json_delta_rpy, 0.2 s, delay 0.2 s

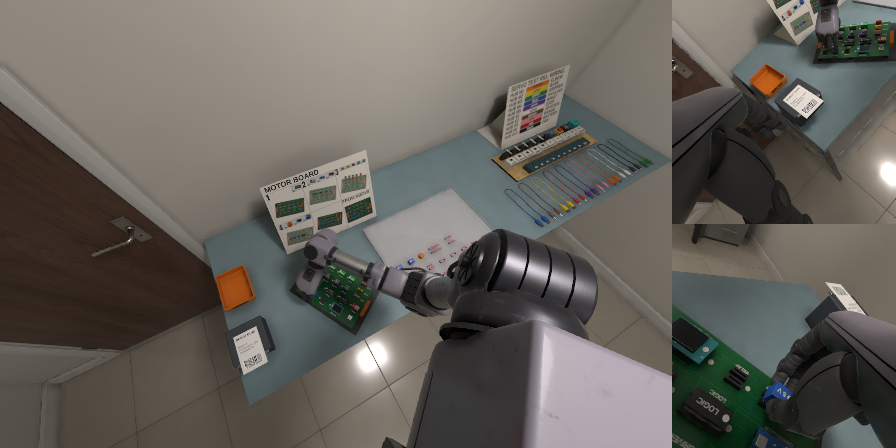R 362 -232 49, 1 6 -100, 6 100 6, 10, tips 15 35 124, 22 61 125, 5 60 125, -12 43 56, -28 40 51. L 346 279 369, -23 8 -97, -55 81 20, 96, tips 15 12 123, 26 -105 124, 5 -106 125, -16 -106 122, -40 -102 103. Base. Head -64 60. Camera 189 -60 936, 22 -45 -87, -90 -44 0

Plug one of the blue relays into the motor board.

{"right": {"position": {"x": -1.1, "y": -0.3, "z": -3.4}, "grip": 0.00}}
